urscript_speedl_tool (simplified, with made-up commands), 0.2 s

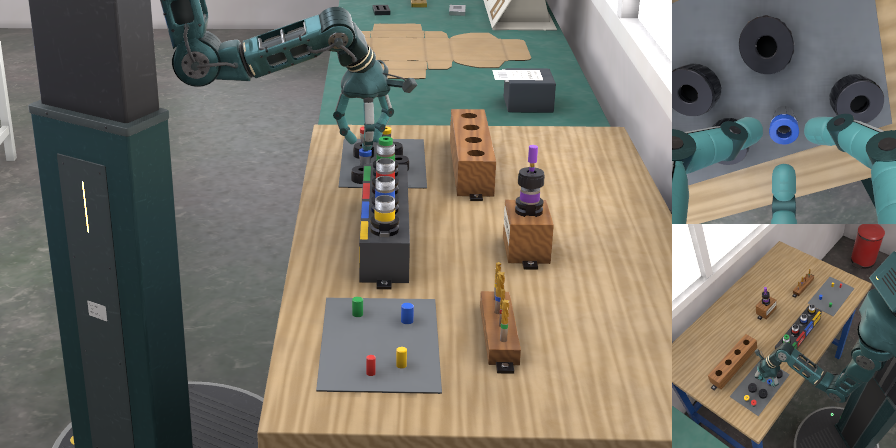R 51 786 2077, 0 100 -1, -80 -1 -61, 36, tips 0 -26 152, 23 13 152, -23 13 152. Base. Camera 849, 0 42 91, 100 1 0

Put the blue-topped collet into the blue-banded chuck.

speedl(in_tool([-0.001, 0.000, 0.066, 0.00, 0.00, 0.00]), a=5)
rq_move(198)
set_thumb([0.000, 0.007, 0.000])
set_index([-0.010, -0.007, 0.000])
set_middle([0.009, -0.007, 0.000])
set_base([0.000, 0.000, 0.00])
